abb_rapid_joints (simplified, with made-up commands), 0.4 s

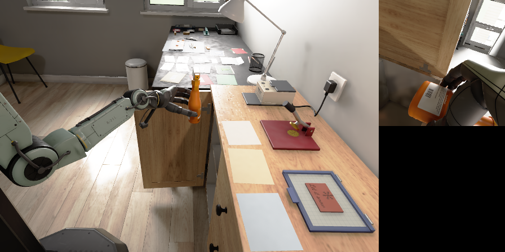R joints -55 3 95 -25 -28 -50, 506 470 791, 92 7 -38, -7 100 0, 74, tips 20 10 149, 28 103 150, 6 103 150, -16 101 146. Torso joints 573. Camera 476 -319 1251, 2 82 -57, 100 0 3
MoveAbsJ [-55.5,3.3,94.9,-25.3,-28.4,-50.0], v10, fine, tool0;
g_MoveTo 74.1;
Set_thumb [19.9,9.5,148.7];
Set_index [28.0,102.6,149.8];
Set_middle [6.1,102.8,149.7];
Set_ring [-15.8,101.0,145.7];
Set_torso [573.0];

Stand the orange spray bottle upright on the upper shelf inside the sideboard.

MoveAbsJ [-55.6,3.3,96.0,-24.8,-29.4,-50.6], v150, fine, tool0;
g_MoveTo 59.5;
Set_thumb [18.9,37.5,145.7];
Set_index [26.0,86.6,148.8];
Set_middle [6.1,94.7,148.7];
Set_ring [-14.8,97.0,144.7];
Set_torso [530.5];
